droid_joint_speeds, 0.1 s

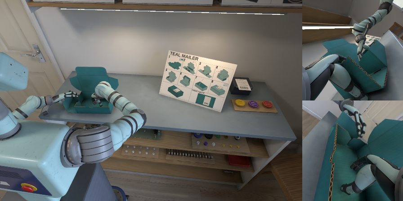R joints 55 27 -51 85 75 -68 18, 513 5 15, 0 1 -100, 53 85 1, 51, tips 12 7 104, 18 69 105, 4 73 105. L joints 16 39 -17 99 115 -43 -53, 489 157 45, 37 -56 -74, -42 61 -67, 81, tips 11 12 103, 18 -89 104, 3 -90 105. Torso joints 279. Base. Camera -208 -455 820, 70 10 -71, 13 -99 -1

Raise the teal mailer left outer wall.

[0.00, 0.00, 0.00, 0.00, 0.00, 0.00, 0.00, 0.34, 0.000, 0.000, 0.000, 0.000, 0.000, 0.000, 0.000, 0.000, 0.000, 0.20, -0.04, 0.01, -0.06, 0.47, -0.43, -0.10, 0.05, 0.000, 0.000, 0.000, 0.000, 0.000, 0.000, 0.000, 0.000, 0.000, 0.000, 0.000, 0.000, 0.00]
